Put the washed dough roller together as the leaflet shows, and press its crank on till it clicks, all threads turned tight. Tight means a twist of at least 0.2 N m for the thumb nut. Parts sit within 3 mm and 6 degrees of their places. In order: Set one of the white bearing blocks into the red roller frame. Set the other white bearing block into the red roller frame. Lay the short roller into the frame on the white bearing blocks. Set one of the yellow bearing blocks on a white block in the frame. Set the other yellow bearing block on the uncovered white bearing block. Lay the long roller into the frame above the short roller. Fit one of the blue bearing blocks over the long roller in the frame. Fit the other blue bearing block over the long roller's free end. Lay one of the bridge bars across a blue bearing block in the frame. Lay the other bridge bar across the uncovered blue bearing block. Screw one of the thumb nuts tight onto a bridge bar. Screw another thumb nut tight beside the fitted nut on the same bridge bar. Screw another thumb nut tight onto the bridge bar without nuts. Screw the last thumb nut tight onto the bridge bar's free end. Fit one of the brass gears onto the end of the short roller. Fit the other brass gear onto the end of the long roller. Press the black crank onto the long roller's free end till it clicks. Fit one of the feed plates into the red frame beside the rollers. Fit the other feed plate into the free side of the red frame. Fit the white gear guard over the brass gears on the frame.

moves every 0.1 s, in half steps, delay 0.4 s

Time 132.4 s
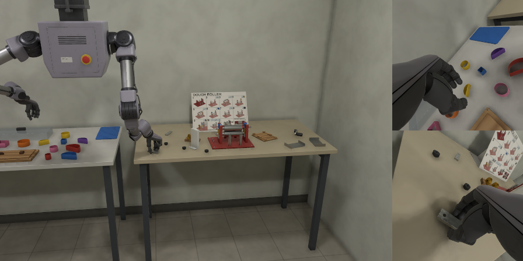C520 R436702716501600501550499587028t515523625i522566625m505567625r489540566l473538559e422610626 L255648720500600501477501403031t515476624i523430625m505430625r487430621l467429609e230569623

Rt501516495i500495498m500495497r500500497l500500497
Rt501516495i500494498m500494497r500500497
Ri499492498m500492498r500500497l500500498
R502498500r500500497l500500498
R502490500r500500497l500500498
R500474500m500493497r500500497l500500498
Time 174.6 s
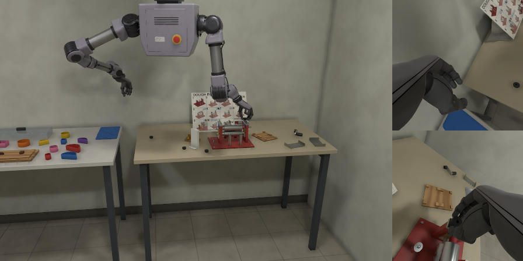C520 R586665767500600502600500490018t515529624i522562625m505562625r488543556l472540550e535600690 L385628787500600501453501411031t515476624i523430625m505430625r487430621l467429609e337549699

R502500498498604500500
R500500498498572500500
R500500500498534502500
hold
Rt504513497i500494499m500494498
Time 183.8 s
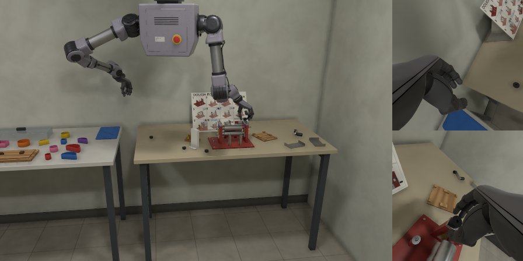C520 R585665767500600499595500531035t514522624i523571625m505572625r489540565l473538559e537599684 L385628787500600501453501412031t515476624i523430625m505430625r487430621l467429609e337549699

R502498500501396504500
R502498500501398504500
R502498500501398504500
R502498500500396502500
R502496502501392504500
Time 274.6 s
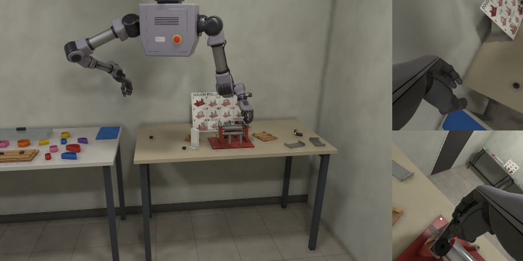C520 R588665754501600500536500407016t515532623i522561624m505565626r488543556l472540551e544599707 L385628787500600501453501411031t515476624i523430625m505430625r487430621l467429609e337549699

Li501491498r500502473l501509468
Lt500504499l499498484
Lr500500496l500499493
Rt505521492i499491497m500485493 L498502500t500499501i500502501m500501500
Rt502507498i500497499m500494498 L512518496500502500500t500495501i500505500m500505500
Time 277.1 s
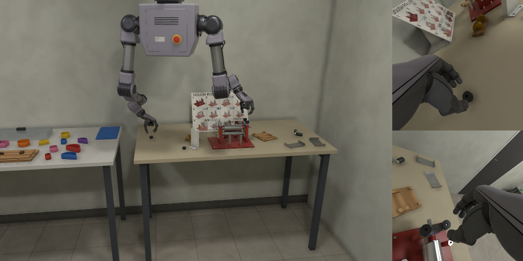C520 R585650755500600500584500446036t515521625i523572626m505572625r489540566l473538559e538600693 L425692777500600500412500453036t515480624i523429625m505428625r489460565l473462560e404600701

R492482503502432500500
R492484503502432500500
R492482503500434500500
R492482503500434500500
R493482505502434502500
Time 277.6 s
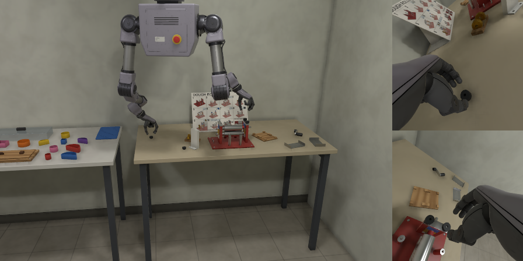C520 R583644756500600499600500504036t515521625i523572626m505572625r489540566l473538559e536598678 L425694777500600500412500452037t516479624i523427625m505427625r489460566l473462560e405600702

R493482505502430502500
R494482503500432502500
R492482503500434502500
R493480505500432502500
R491478505500434502500
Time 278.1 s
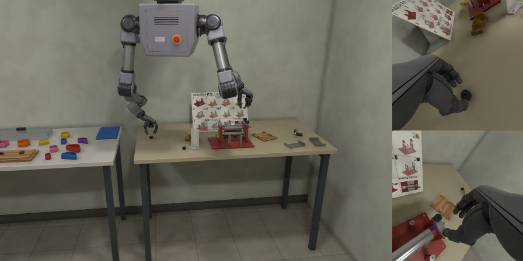C520 R581640758501600500580500560036t515521625i523572626m505572625r489540566l473538559e545592663 L425694777500600500412500452037t516479624i523427625m505427625r489460566l473462560e405600702

R491478505500434502500
R491478505500434502500
R491476507500436502500
R491476507500446502500
R491478505498458502500
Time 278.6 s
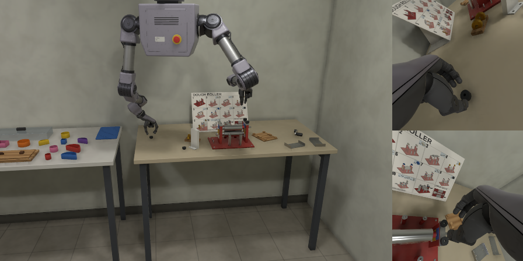C520 R579635759501600500532500595036t515521625i523572626m505572625r489540566l473538559e568577655 L425694777500600500412500452037t516479624i523427625m505427625r489460566l473462560e405600702

R492484503498472502500
R496488503500482502500
R498496502500492502500
hold
hold
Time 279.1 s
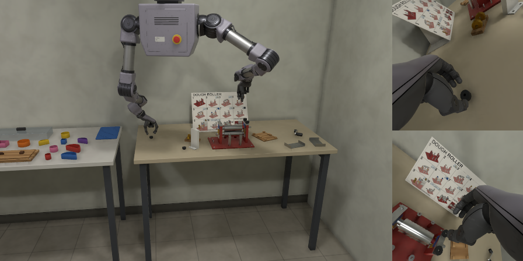C520 R576629760501600500485500599036t515521625i523572626m505572625r489540566l473538559e592555660 L425694777500600500412500452037t516479624i523427625m505427625r489460566l473462560e405600702

R500500500
hold
hold
L500512500
L500526502
L500530502
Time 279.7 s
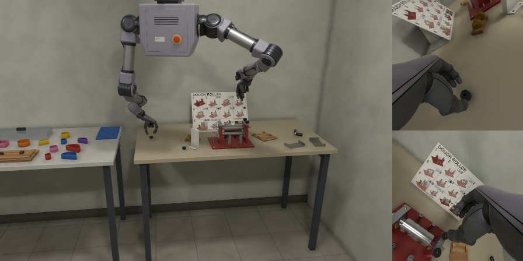C520 R576628760500600500480500598036t515521625i523572626m505572625r489540566l473538559e597549663 L425694777500600500412500452037t516479624i523427625m505427625r489460566l473462560e405600702

L500528500
L500522500
L500518500
hold
hold
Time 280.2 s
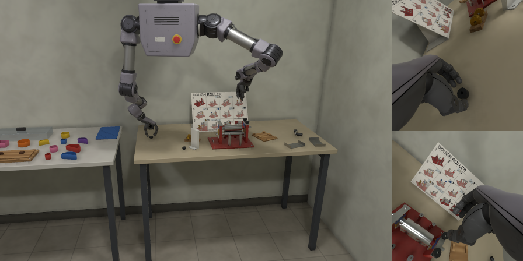C520 R576628761500600500480500598036t515521625i523572626m505572625r489540566l473538559e597549663 L425699777500600500412500452037t516479624i523427625m505427625r489460566l473462560e405600705

hold
Lt499497500i500504500m500503500
Lt499493500i499507500m500507500
Lt500490500i500505500m500510500
Lt500496500i499506500m500505500
Lt500496500i500505500m500504500
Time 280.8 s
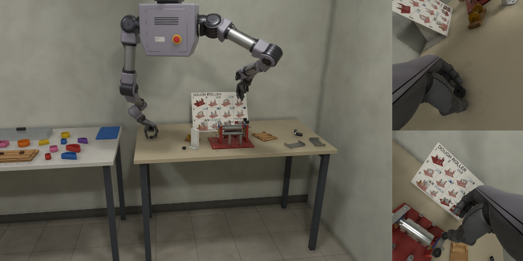C520 R576628760500600500480500598036t515521625i523572626m505572625r489540566l473538559e597549663 L425702777500600500412500452037t516479624i523427625m505427625r489460566l473462560e406601708

Lt500497499i500502499m500502499l500500499
Lt501489497i500503498m500505498r500500498l500500497
Lt502483495i500506498m500507497r500500497
L500498500r500500497l500500497
L500494500t501484495i499508498m500509496r500500497
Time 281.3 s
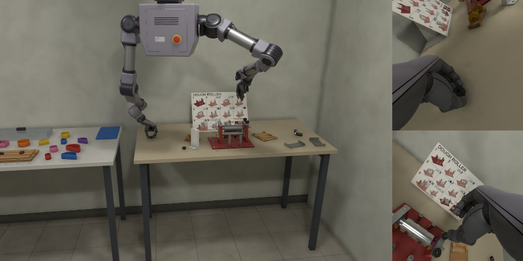C520 R576628760500600500480500598036t515521625i523572626m505572625r489540566l473538559e597549663 L425702777500600500412500452022t515472625i522436626m505436626r489460566l473462560e406601708

L500482500r500500497l500500498
L500466500r500500497l500500498
L500442500m500509497r500500497l500500498
L500416500
L500396500r500499497l500499498
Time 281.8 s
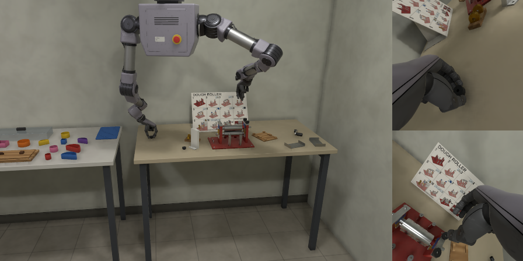C520 R576628760500600500480500598036t515521625i523572626m505572625r489540566l473538559e597549663 L425701777500600500412500452019t515470624i522436625m505436625r489460563l473462556e406600707

L500390500
L500392500
L500388500r500498499l500499499
L500398500
L500414500
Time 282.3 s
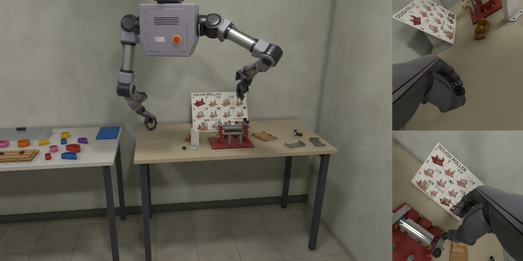C520 R576628760500600500480500598036t515521625i523572626m505572625r489540566l473538559e597549663 L425684777500600500412500452018t514470624i522436625m505436625r489460558l473462553e403599697

L500440500
hold
L500494500
hold
hold
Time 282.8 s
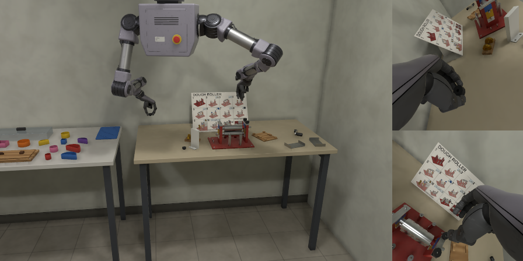C520 R576628760500600500480500598036t515521625i523572626m505572625r489540566l473538559e597549663 L425658777500600500412500452018t514470624i522436625m505436625r488457556l472461552e399596689

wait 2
B499496495
B497488487
B496478477
B494468467
Lt503485496m500510496l500499499 B492459458
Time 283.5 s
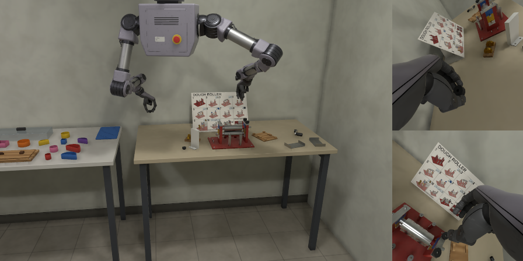C520 R576628760500600500480500598036t515521625i523572626m505572625r489540566l473538559e597549663 L425654777500600500412500452018t514470624i522436625m505436625r488457556l472461552e398596688

B489451450
B487444442
B486439436
B485436433
B483431428
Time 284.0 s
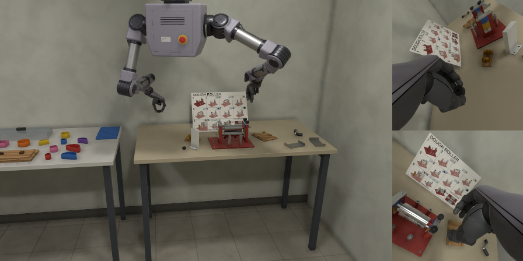C520 R592628747500600500489500599036t515521625i523572626m505572625r489540566l473538559e605549647 L444654777500600500408500460018t515470624i522436625m505436625r488457556l472460551e409596691

B482429426
B482428425
B483429425
B484431427
B484434431
